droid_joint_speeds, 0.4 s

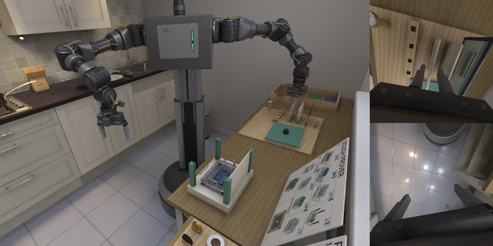R joints 81 36 -102 101 -74 -10 154, 490 -258 937, 0 0 -100, 0 100 0, 110. L joints 90 132 -140 78 -41 9 12, -128 716 870, 0 0 -100, 47 88 0, 30. Torso joints 862. Base. Camera 1212 241 1413, -86 -19 -47, -18 98 -6

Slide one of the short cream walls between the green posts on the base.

[-0.01, 0.00, 0.00, -0.01, 0.01, -0.01, -0.01, 0.00, 0.43, 0.05, -0.13, -0.29, -0.14, -0.11, -0.25, 0.73, 0.005, 0.000, 0.000, 0.000]
